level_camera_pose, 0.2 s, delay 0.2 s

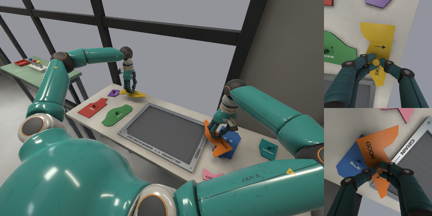R 238 519 411, -3 100 -2, -99 -4 -15, 3, tips 0 -11 144, 12 10 146, -12 9 145. L -203 528 784, -1 100 -4, 45 4 89, 3, tips 0 11 145, 12 -12 147, -12 -7 145. Base. Camera 597, -1 66 75, 100 2 0
R559630353497600498401496485003t500500500i500500500m500500500 L449632446499600496545504589003t500500500i500500500m500500500 B500500500

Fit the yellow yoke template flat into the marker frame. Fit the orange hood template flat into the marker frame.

R541630376496600496420494440000t500506498i500495498m500496498 L449632446499600497545503589001t500499500i500504498m500498501
